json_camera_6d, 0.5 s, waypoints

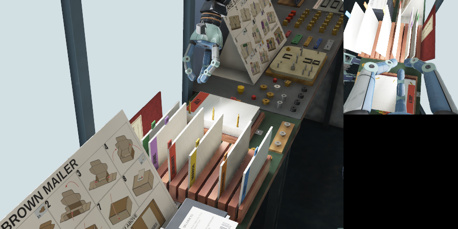R 78 -105 1359, -20 98 -6, -68 -9 73, 18, tips 0 -17 146, 15 9 147, -15 9 146. Base. Camera 894, 0 -83 -56
{"arm": {"position": [0.078, -0.105, 1.359], "rotation": [-0.703, -0.191, -0.685, -0.681, -0.095, 0.726], "gripper": 0.018, "thumb": [0.000, -0.017, 0.146], "index": [0.015, 0.009, 0.147], "middle": [-0.015, 0.009, 0.146]}, "base": [0.000, 0.000, 0.000]}

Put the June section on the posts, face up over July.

{"arm": {"position": [0.024, -0.063, 1.301], "rotation": [-0.521, 0.068, -0.851, -0.838, -0.227, 0.495], "gripper": 0.019, "thumb": [0.000, -0.017, 0.146], "index": [0.015, 0.008, 0.146], "middle": [-0.015, 0.009, 0.146]}, "base": [0.000, 0.000, 0.000]}
